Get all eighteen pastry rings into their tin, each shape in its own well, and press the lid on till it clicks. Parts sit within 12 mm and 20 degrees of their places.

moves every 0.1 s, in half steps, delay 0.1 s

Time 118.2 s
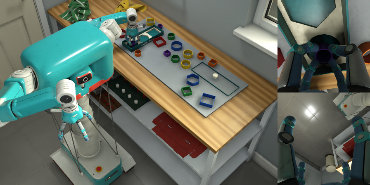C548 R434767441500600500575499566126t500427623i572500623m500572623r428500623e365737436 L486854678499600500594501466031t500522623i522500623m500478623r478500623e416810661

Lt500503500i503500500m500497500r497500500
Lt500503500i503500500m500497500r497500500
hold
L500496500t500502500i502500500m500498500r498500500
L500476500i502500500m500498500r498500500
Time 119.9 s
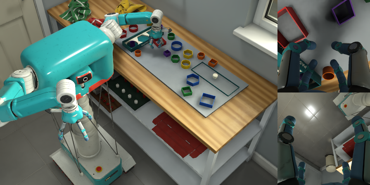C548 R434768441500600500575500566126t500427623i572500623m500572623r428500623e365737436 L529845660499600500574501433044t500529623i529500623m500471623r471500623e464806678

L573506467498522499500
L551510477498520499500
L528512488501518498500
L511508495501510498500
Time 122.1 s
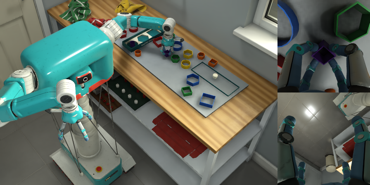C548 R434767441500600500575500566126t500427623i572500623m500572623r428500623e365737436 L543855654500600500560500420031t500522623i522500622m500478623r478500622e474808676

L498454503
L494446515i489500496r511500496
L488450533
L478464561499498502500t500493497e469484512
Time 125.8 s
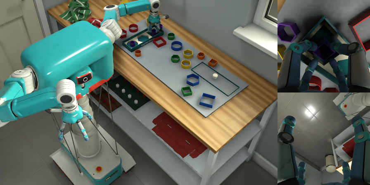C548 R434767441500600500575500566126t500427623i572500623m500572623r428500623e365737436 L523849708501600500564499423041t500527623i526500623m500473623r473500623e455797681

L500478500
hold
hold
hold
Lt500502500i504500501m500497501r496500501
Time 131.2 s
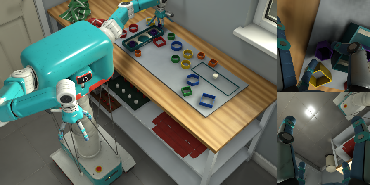C548 R434767441500600500575500566126t500427623i572500623m500572623r428500623e365737436 L535854725500600500526500403043t500528623i592500612m500472623r405500610e478794680

L500502500i504500496m500505500
Lt500499500m500501500
Lt500496499i503500497m500506498r500500499
Lt500497500i504500496m500503500r499500499
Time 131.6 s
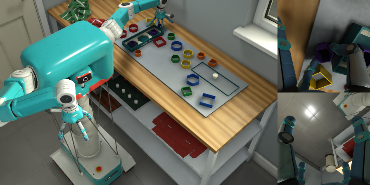C548 R434767441500600500575500566126t500427623i572500623m500572623r428500623e365737436 L535855725500600500526500403034t500524623i592500612m500476623r405500610e479794680

Lt500498499i504500497m500505498
L500486500t500495498i502500498m500509497r500500499e494502498
L500464500t500492496i498500501m500513494r503500502
L498456499500498500500i495500504m500512495r505500504
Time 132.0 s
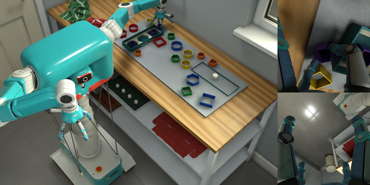C548 R434768441500600500575500566126t500427623i572500623m500572623r428500623e365737436 L535853725500600500526500403030t500522623i594500611m500479623r407500612e478793680

L497462498500494500500t500491497i495500504m500512495r505500503
L491472491500486500500i495500504r503500502
L485474487500474500500i494500504
L476478478500466500500i494500504
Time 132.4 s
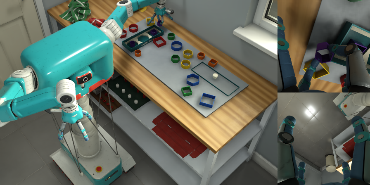C548 R434767441500600500575500566126t500427623i572500623m500572623r428500623e365737436 L534846723500600500533500406029t500522623i588500615m500479622r416500618e473790682

L473482473500464500500
L469488468500464500500i495500503r498500499e449514503
L467490467498464499500e450516501
L467494467498466499500e454516499
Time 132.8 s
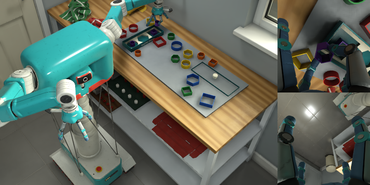C548 R434768441500600500575500566126t500427623i572500623m500572623r428500623e365737436 L528842717500600500557500418029t500522623i582500619m500479622r417500619e462792683

L467496467500466500500e454516496
L467498467500464500500i498500501
L467498467500464500500
L467498467500464500500
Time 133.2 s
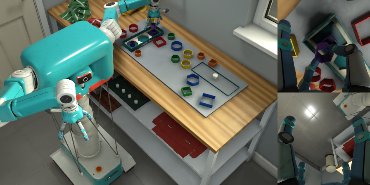C548 R434768441500600500575500566126t500427623i572500623m500572623r428500623e365737436 L521842710501600500577500436029t500522623i580500620m500479622r415500618e453795682

L466498465497464500500
L467498467497464500500
L467498467500464500500i498500501
L469500468500466500500e466522485
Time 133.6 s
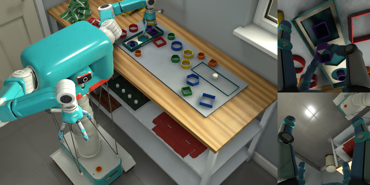C548 R434767441500600500575500566126t500427623i572500623m500572623r428500623e365737436 L514842702501600500591499459029t500522623i579500621m500479622r415500618e444798679

L472500470500466500500e472524485
L476500475500464500500
L479500478499464502500
L481502482497464500500
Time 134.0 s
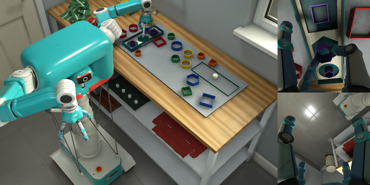C548 R434767441500600500575500566126t500427623i572500623m500572623r428500623e365737436 L509842697501600500598499481029t500522623i578500621m500479622r415500618e440801677

L485504484500464500500
L488504489500466500500
L493504493500470500500
L497502498500478500500
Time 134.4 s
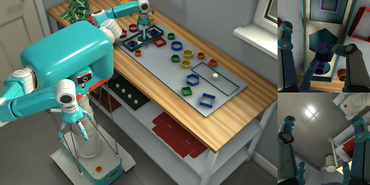C548 R434767441500600500575500566126t500427623i572500623m500572623r428500623e365737436 L505843693500600500599500510029t500522623i578500621m500479622r415500618e436805674

hold
L500498500
hold
hold
L499512502500500497500
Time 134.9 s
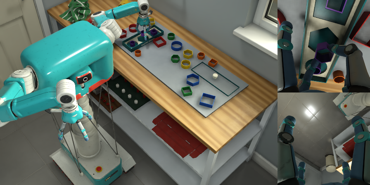C548 R434767441500600500575499566126t500427623i572500623m500572623r428500623e365737436 L505844693500600500599500517029t500522623i578500621m500479622r415500618e436805674

L495526504497500493500
L496536502e492526484
L499536502e499524487
L500528500
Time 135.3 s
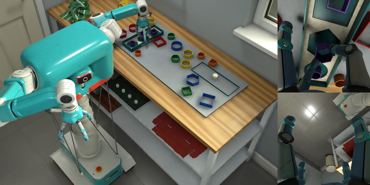C548 R433767441500600500575499566126t500427623i572500623m500572623r428500623e365737436 L504850693503600499599497517029t500522623i578500621m500479622r415500618e435810671

L499518502t500493497m500508497
L500510500t500498499m500503499
L500504500t500501500m500499500
Lt500502500m500498500
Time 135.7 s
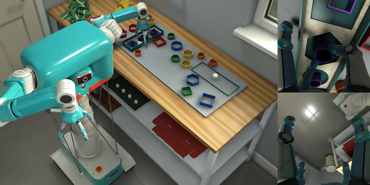C548 R434767441500600500575499566126t500427623i572500623m500572623r428500623e365737436 L504854693503600499599497517031t500522623i578500621m500478623r415500618e435811671

Lt500503500m500497500
Lt500503500m500497500
Li502500499r499500499
L500496500t500502500i510500494m500498500r495500496
L500484500i514500491m500498500r492500494
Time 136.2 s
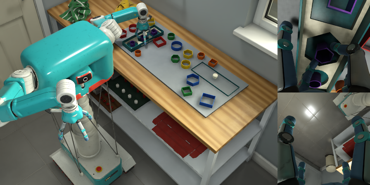C548 R434767441500600500575499566126t500427623i572500623m500572623r428500623e365737436 L504854693503600499599497517038t500526623i580500620m500475623r416500618e435811671

L500470500i514500491r492500494
L500462500i510500493
L500464500i506500495
L500478500r497500497
